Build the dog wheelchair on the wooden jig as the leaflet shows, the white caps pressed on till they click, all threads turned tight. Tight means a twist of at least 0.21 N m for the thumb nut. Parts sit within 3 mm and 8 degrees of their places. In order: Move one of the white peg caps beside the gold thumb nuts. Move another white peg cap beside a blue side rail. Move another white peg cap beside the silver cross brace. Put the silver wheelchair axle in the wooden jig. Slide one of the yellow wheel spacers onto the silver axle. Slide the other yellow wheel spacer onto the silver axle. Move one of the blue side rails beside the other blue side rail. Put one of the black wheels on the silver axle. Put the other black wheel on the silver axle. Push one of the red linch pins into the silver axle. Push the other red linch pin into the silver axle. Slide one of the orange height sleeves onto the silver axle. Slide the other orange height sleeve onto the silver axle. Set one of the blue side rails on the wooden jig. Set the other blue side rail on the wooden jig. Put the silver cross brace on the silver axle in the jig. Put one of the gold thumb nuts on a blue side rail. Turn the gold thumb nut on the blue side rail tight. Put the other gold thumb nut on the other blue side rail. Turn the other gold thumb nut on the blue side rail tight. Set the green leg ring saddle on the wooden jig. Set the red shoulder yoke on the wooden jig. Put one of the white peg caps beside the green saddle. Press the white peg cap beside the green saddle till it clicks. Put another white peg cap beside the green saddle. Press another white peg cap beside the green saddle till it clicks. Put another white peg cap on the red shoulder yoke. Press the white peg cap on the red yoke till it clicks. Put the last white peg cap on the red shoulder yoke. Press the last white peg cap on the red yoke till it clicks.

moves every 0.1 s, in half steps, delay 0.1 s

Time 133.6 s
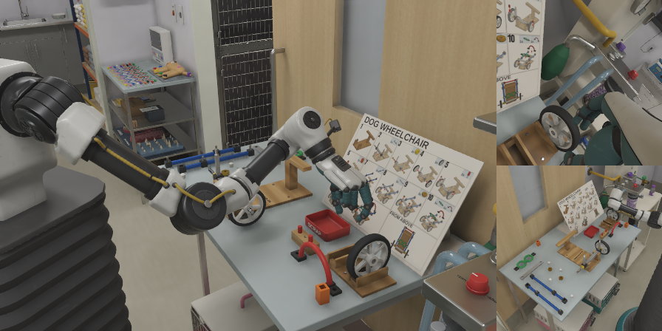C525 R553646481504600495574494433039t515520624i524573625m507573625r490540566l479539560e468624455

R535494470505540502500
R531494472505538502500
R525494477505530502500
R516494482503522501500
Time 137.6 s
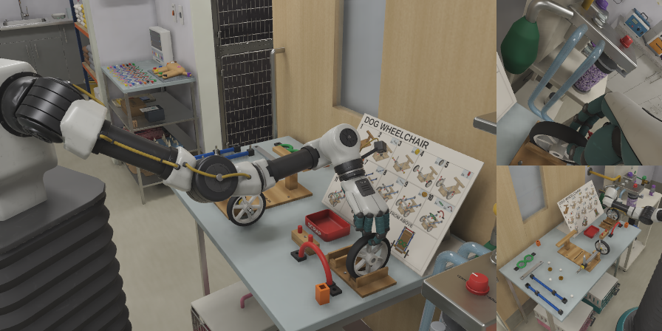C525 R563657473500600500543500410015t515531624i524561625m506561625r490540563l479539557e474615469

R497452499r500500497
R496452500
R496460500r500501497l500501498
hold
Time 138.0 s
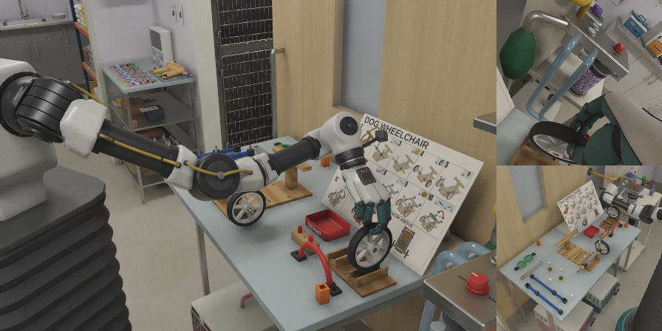C525 R563649473500600500543500410015t515531624i524561625m507561625r491540560l479539554e475613468

hold
Ri498492498r499501498l500501499
hold
R494494501500498500500
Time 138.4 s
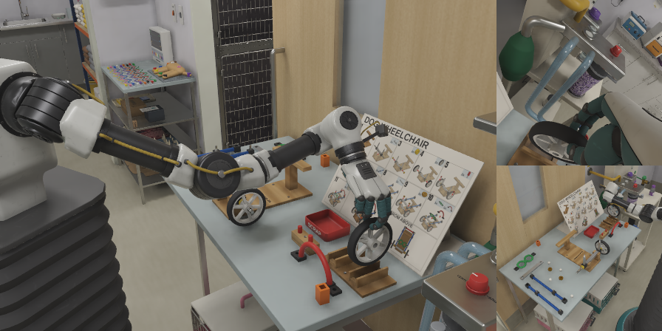C525 R563647473500600500543500410015t515531624i524561625m507561625r490541557l479540552e476613468

R489492510500492500500r500502499l500501499
R485490520499482498500
R478490533497472499500
R473488541497464499500
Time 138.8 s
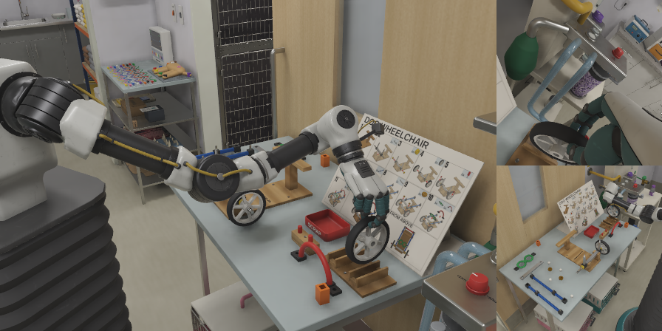C525 R561647476501600499551499414015t515531624i523561625m507561625r490543556l478541551e474616466

R470488545497462499500
R469486546497462499500
R470486545497462499500
R470486545497460499500
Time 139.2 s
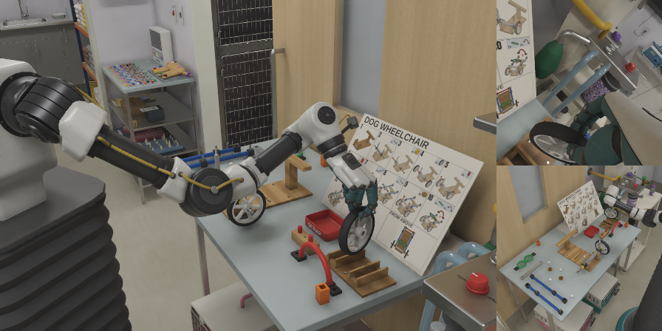C525 R556645485501600497571497430015t515531624i523561625m507561625r490543556l478541551e470622463

R470488545497460499500
R470488545497462499500
R470486545497462499500
R470486545496462500500
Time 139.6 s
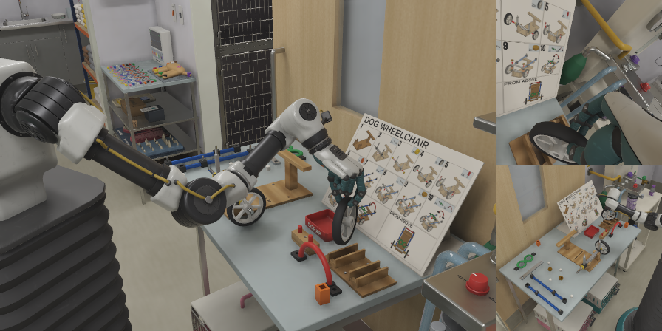C525 R550643494503600495588495452015t515531624i523561625m507561625r490543556l478541551e466626462

R470486545496462500500
R471488547497462499500
R471488547497460499500
R472486544497460499500
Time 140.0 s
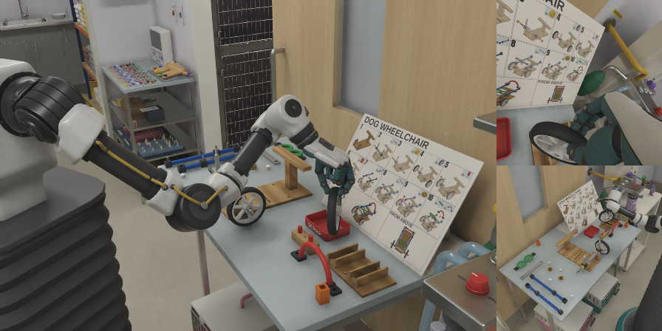C525 R545641503505600494597493477015t515531624i523561625m507561625r490543556l478541551e463629463

R470486545497460499500
R470486545497462499500
R470488545498462501500
R472488544498462501500
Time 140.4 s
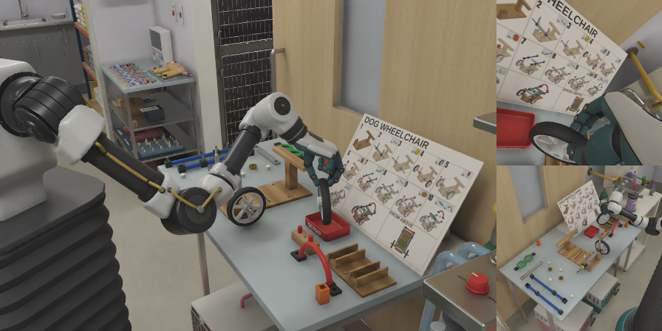C525 R540640511507599493600493502015t515531624i523561625m507561625r490543556l478541551e462631464

R474488539497468499500t501517494m499492497
R480488532497474499500
R483490521500482500500
R488494512500488500500
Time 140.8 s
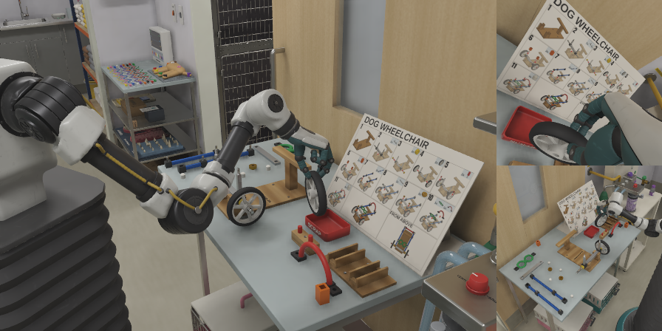C525 R536638520509599493596493526015t515531624i523561625m506561625r490543556l478541551e460632466

R494494505
hold
hold
hold
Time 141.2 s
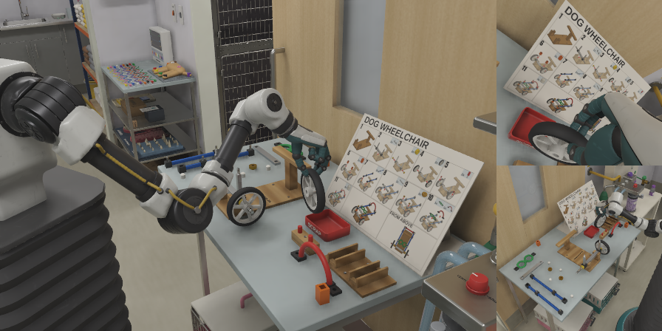C525 R535638521509599493595493530015t515532624i523561625m506561625r490543556l478541551e460632467

B499503505
B498513518
B495526536
R487492506 B492536551
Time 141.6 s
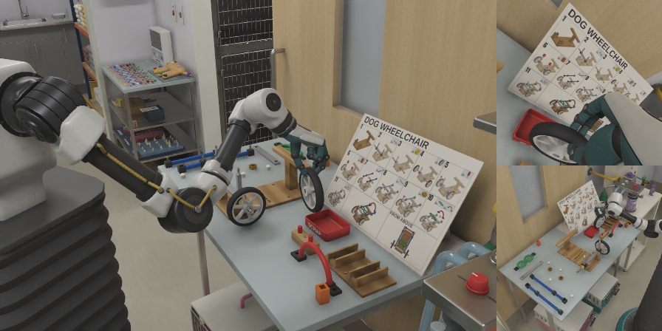C525 R533638525509599494595494532015t515532624i523561625m506561625r490543556l478541551e458632470

B491542560
B491542560
B492537552
B494527538
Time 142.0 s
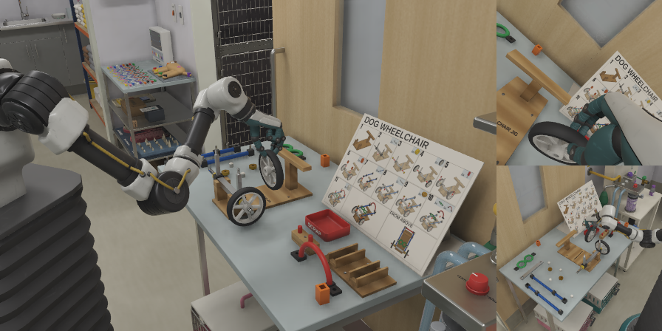C525 R505637559511599495588493547015t515532624i523561625m506562625r490543556l478541551e442632491

B498513519
hold
hold
hold
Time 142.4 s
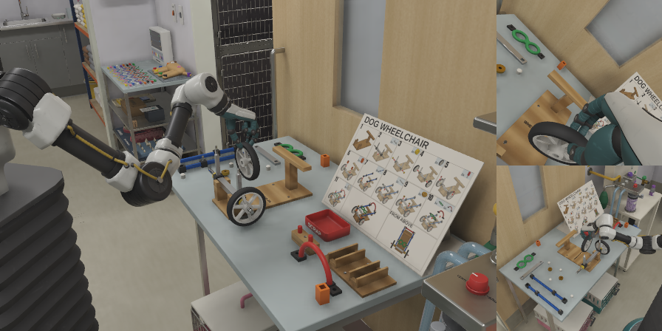C525 R492637570511599496585493553015t515532624i523561625m506562625r490543556l478541551e435632498

hold
hold
hold
hold
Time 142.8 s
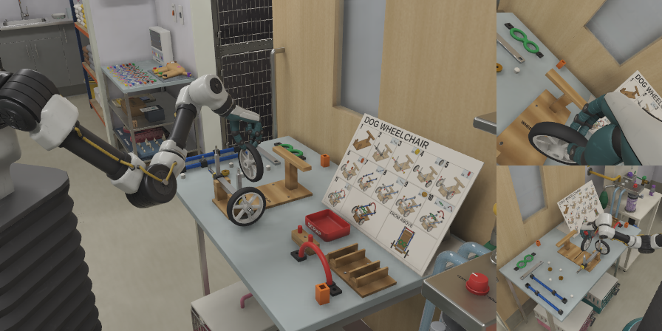C525 R493638570511599496585493553015t515532624i523561625m506562625r490543556l478541551e434632499

hold
R502480508500494500500
R500464524500488500500
R501462548499478498500
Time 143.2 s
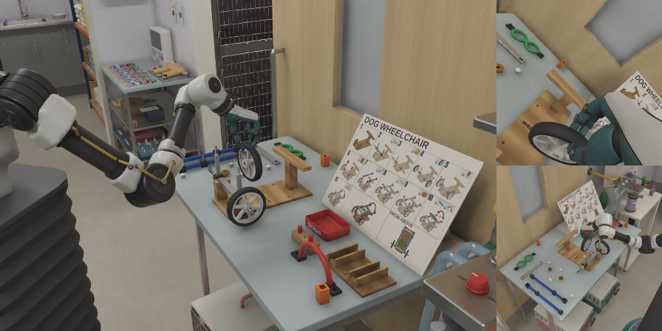C525 R494636571511599496583493555015t515532624i523561625m506562625r490543556l478541551e435631501

R503476567499468498500
R503484576498462496500
R502490574500460496500
R498492570501460497500
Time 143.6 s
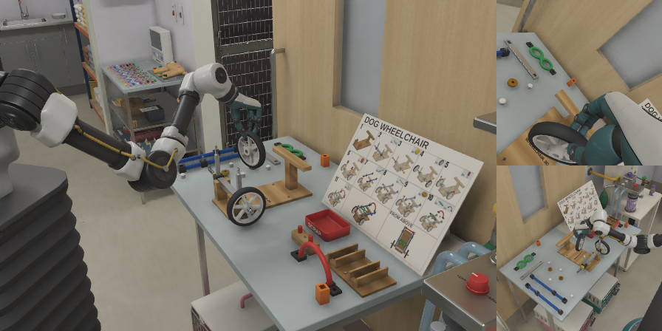C525 R495632583512599497572493569015t515532624i523561625m506562625r490543556l478541551e434627510

R495494564501462497500t501516495i499491496
R488492559499462498500
R482494555499460498500
R477494549501460497500
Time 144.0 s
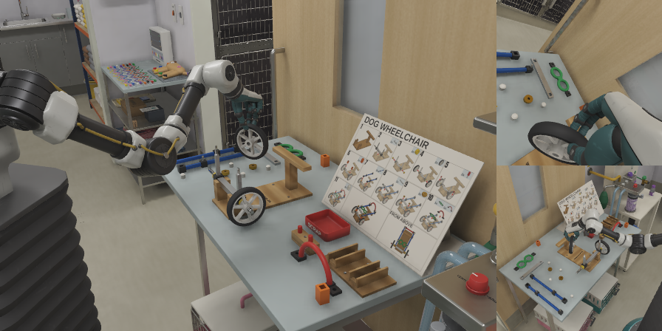C525 R494632597514599500550493586015t514531624i524561625m506562625r490543556l478541551e433621519

R471496542501462497500
R463496533498462496500
R457494527498460496500
R450494521499460498500
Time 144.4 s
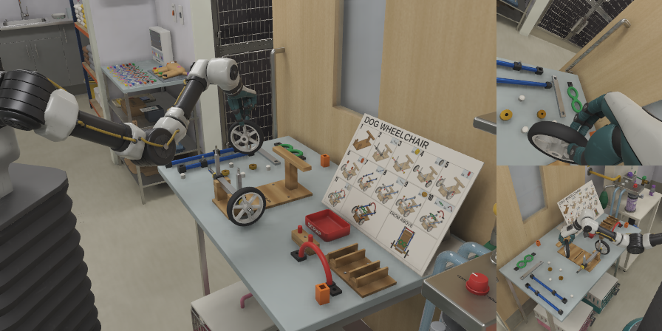C525 R489632606515599503525493597015t514531624i524561625m506562625r490543556l478541551e432617524

R446496517499462498500
R438498509499462498500
R434500505499462498500
R428502498499462498500
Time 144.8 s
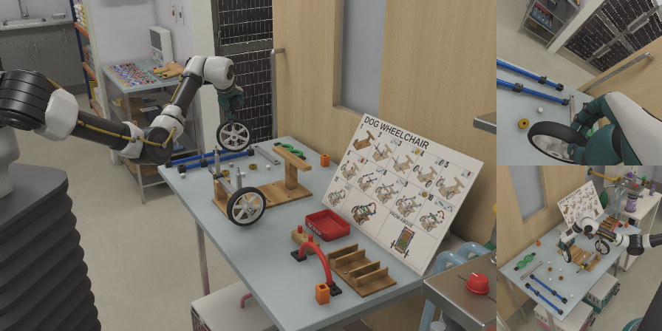C525 R479632610516599506497494600015t514531624i524561625m506562625r490543556l478541551e431618525

R425508496499460498500
R421522493499460498500
R423542492499464498500
R438568492498472501500
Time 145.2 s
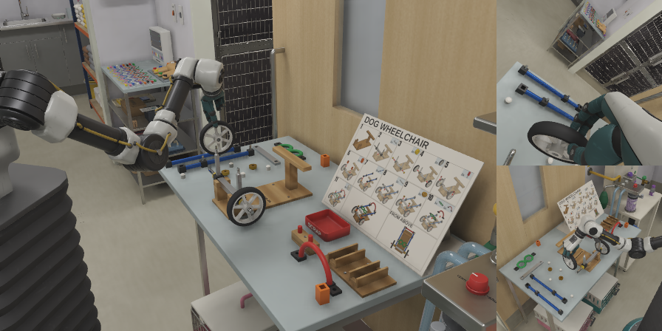C525 R464634610515598510470495595015t514531624i524561625m506562625r490543556l478541551e427622524

R459588493498482501500
R480586496
R490572498500496500500
R496548500
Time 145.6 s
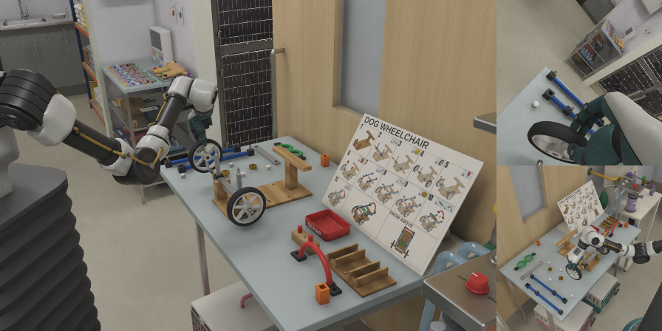C525 R455651608513598511457496590015t514531624i524561625m506562625r490543556l478541551e422629519

R496532497
hold
hold
R497494499i499492498m500490496
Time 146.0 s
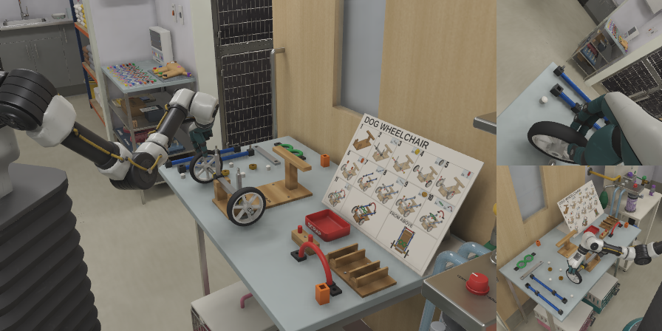C525 R455659608513598511456496590015t514531624i524561625m506562625r490543556l478541551e421631518

hold
hold
R498494501499504498500
R498494501496506497500
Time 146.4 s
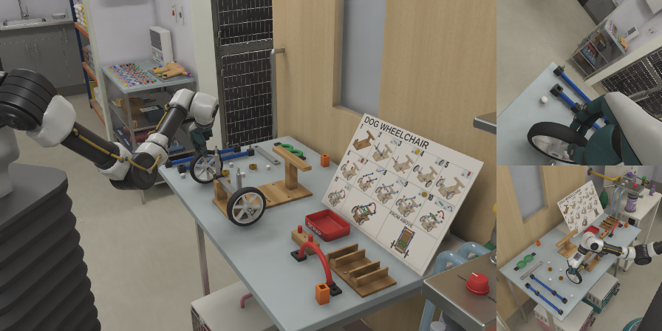C525 R455659608513598511456496590015t514531624i524561625m507561625r490543556l478541551e421631518

R502492495
R505494487
R507494481
R505496482
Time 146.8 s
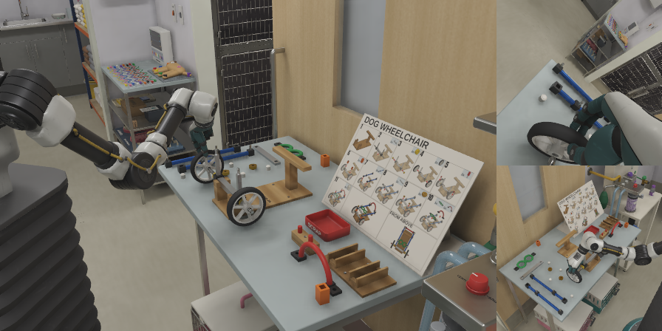C525 R456658607515598510458497591015t514531624i524561625m507561625r490543556l478541551e421632517

R504494485
R502494486
R502494481503500496500
R503496479504500494500
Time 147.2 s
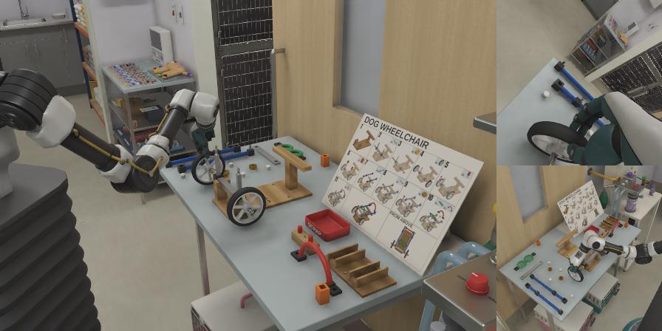C525 R457658605515598510458497591015t514531624i524561625m507561625r490543556l478541551e422632515

R501496484504500494500
hold
R496494497
hold
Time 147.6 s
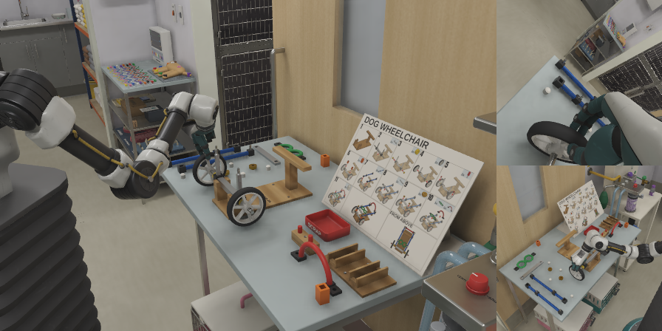C525 R458658602518598512458497591015t514531624i524561625m507561625r490543556l478541551e422634511

Rt502517495
R498498490502500495500
R498500477507500486500
R498502463508500480500
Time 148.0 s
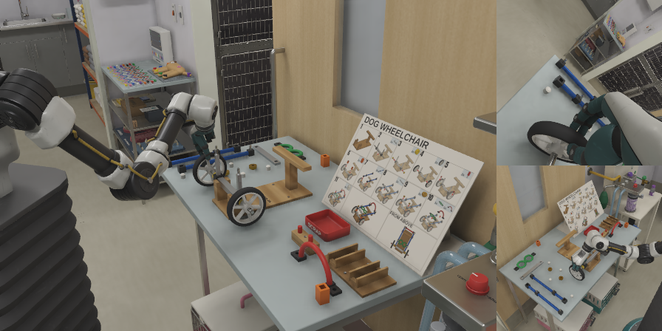C525 R458659601520597513458497591015t515531624i524561625m507561625r490543556l478541551e422635510

R500502458509500478500
R501500464508500483500
R501498475505500491500
R501496488
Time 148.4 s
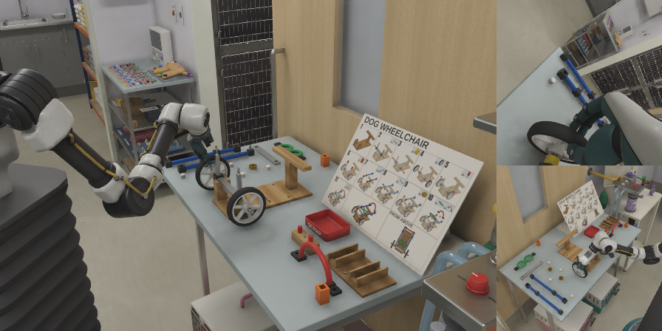C525 R459659594532593518458497591015t515531624i524561625m507561625r490543556l478541551e421640500

R500496496
hold
hold
R499496498
R501498497t502513496i499494498m499493496
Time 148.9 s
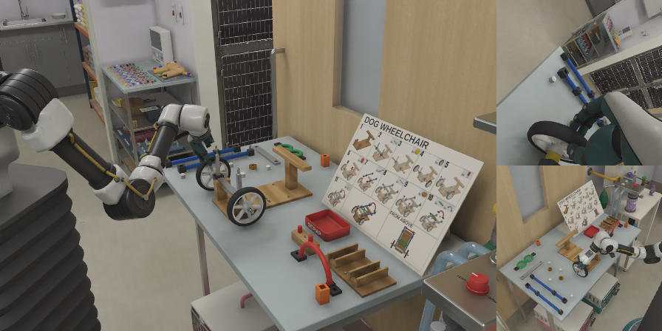C525 R460659593532593519458496591015t515531624i524561625m507561625r490543556l478541551e421641498

Rt501504499i500498499m500497499
Rt500499500i500501500m500501500
Rt500497500i500503500m500503500
Rt500495500i500505500m500505500
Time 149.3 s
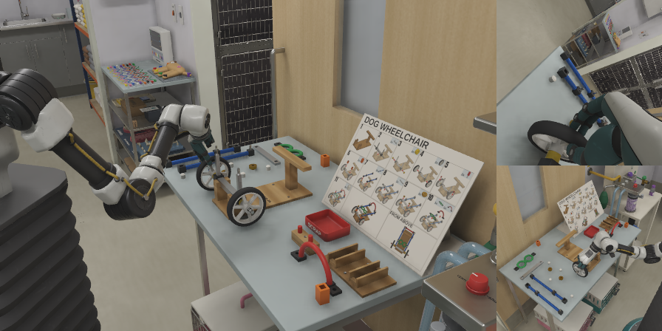C525 R460659593532593519458496591017t515530624i524562625m507562625r490543556l478541551e422641498

Rt500493500i500507500m500508500r500498504l500500503
Rt500496500m499506500r500499504l500499503
Ri499503500m499503500r500498507l501498506
R496492500l500499504
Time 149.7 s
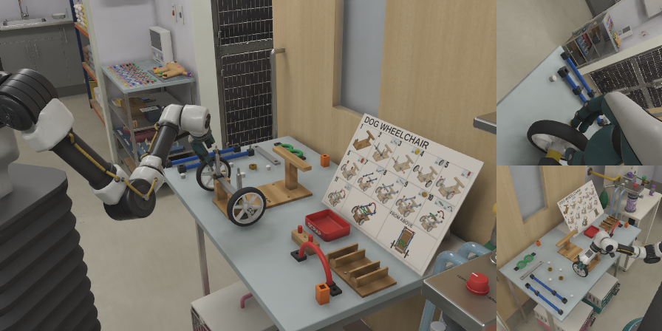C525 R460659593532593519458497591030t515524624i524569625m507570626r490541559l478541553e422641498

R492476497m500499500r500500504l500500503
R488460494r500500502l500500502
R488450493r500500502
R488452493
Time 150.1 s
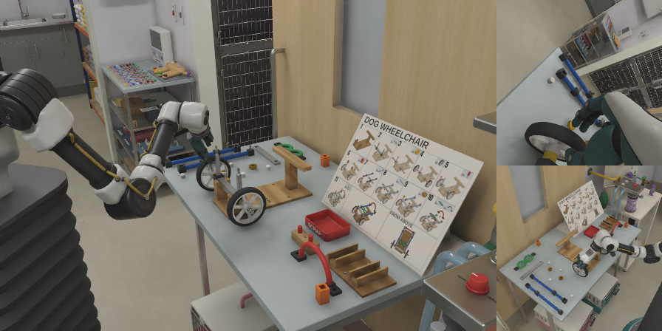C525 R459655592532593519458496591031t515524624i523569625m506569625r490541564l478540558e422640498

R491468495r500500502l501500501
R495484498
hold
Rl500499501
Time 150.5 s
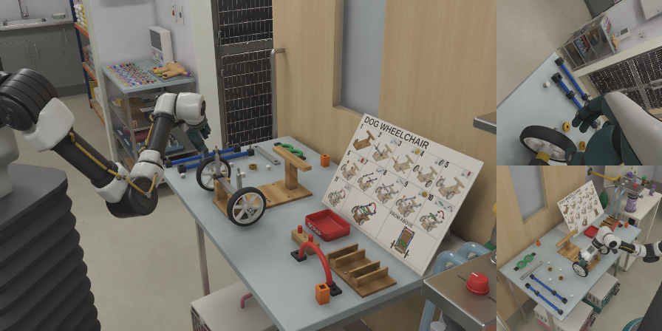C525 R458650591532593519458496591030t515524624i523569625m506569625r490541566l479540559e423640499

R497498499
hold
hold
R496498502
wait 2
